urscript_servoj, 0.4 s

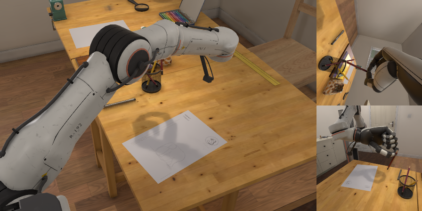R joints 66 54 61 -73 -102 27, 598 -561 239, 88 -21 -42, 28 96 10, 0, tips 24 55 155, 27 76 157, 9 63 92, -14 60 81, -31 59 74. Torso joints 473. Camera -390 -107 864, 70 -32 -64, -41 -91 0
servoj([1.1551, 0.9439, 1.0723, -1.2780, -1.7739, 0.4647])
rq_move(255)
set_thumb([0.024, 0.055, 0.155])
set_index([0.027, 0.076, 0.157])
set_middle([0.009, 0.063, 0.092])
set_ring([-0.014, 0.060, 0.081])
set_little([-0.031, 0.059, 0.074])
set_torso([0.473])

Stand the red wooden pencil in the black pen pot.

servoj([1.1092, 1.0580, 1.0266, -1.0644, -1.7733, 0.2071])
set_thumb([0.025, 0.060, 0.153])
set_index([0.027, 0.072, 0.155])
set_little([-0.030, 0.058, 0.074])
